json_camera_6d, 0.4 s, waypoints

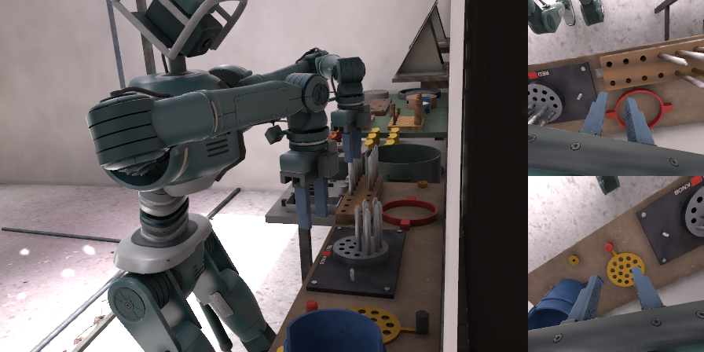R 84 67 894, 9 95 30, 58 -30 76, 44. L 220 -51 1310, 9 95 30, 66 -29 70, 26. Base. Camera 540, -8 -95 -30
{"right": {"position": [0.084, 0.067, 0.894], "rotation": [-0.807, -0.105, 0.581, 0.583, -0.296, 0.757], "gripper": 0.044}, "left": {"position": [0.220, -0.051, 1.310], "rotation": [-0.749, -0.135, 0.648, 0.656, -0.287, 0.698], "gripper": 0.026}, "base": [0.000, 0.000, 0.000]}

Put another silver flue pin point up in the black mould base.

{"right": {"position": [0.084, 0.067, 0.894], "rotation": [-0.807, -0.105, 0.581, 0.583, -0.295, 0.757], "gripper": 0.044}, "left": {"position": [0.226, -0.070, 1.405], "rotation": [-0.749, -0.139, 0.647, 0.656, -0.290, 0.697], "gripper": 0.026}, "base": [0.000, 0.000, 0.000]}
